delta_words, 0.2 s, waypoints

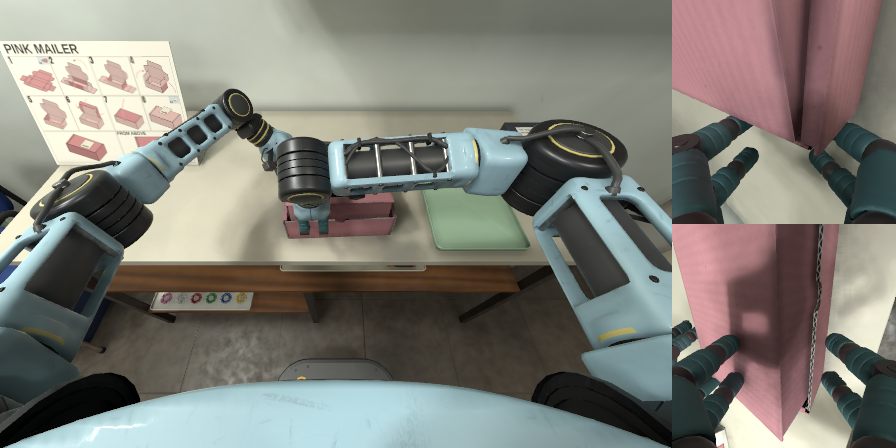R -45 422 322, -2 90 44, 4 44 -90, 68, tips 18 -43 131, 19 41 131, -19 41 132, -19 -44 131. L -83 473 491, 61 79 3, -79 61 -4, 46, tips 19 31 131, 19 -31 131, -19 -30 131, -19 30 131. Base. Head 0 56. Camera 1280, 0 83 55, 100 0 0

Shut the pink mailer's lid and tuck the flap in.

R down 22 near 7 tipaway 0 open 1t500500500i500501500m500501500r500498500 L right 1 tipaway 0 close 1t500500500i500500500m500500500r500500500 B500500500
